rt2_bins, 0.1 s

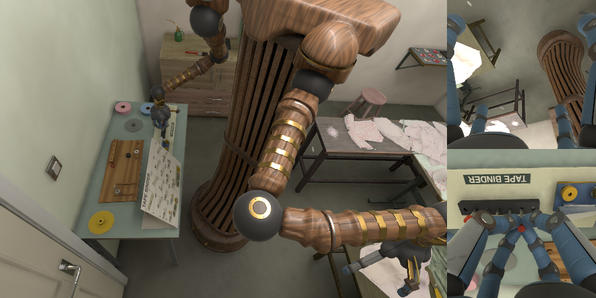R 164 -544 101, 1 -2 -100, 100 3 1, 7, tips 0 -14 178, 14 0 178, 0 13 178, -13 0 178. L 218 690 601, 0 0 -100, 94 -34 0, 195, tips 0 110 179, 110 0 179, 0 -110 179, -110 0 179. Base. Camera 734 451 1339, -48 -38 -79, -71 70 10

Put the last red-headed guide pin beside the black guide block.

0 128 128 126 128 128 128 255 128 128 128 128 128 128 128 128 128 128 128 128 128 128 128 128 128 128 0 128 128 128 128 128 128 128 128 128 128 128 128 128 128 128
